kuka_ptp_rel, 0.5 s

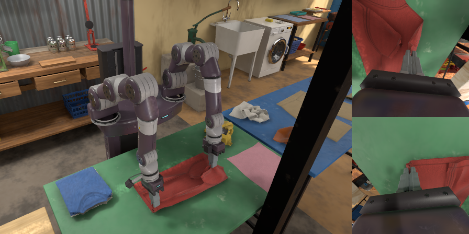R joints -5 55 0 127 0 -17 -85, 425 -159 848, 26 2 -97, -97 1 -26, 5. L joints -6 23 38 101 1 8 -85, 432 149 908, 17 -2 -98, 99 0 17, 4. Torso joints 760. Base. Camera 981 -538 1709, -65 53 -55, 60 80 6

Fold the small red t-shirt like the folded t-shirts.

R: PTP_REL {A1 -0.20, A2 0.41, A3 2.97, A4 7.87, A5 0.07, A6 -17.64, A7 0.13}
R: GRIP(7.0)
L: PTP_REL {A1 -1.25, A2 -12.89, A3 15.96, A4 7.88, A5 -3.62, A6 -14.70, A7 5.00}
L: GRIP(4.5)
SET_torso({t1 -1.2})
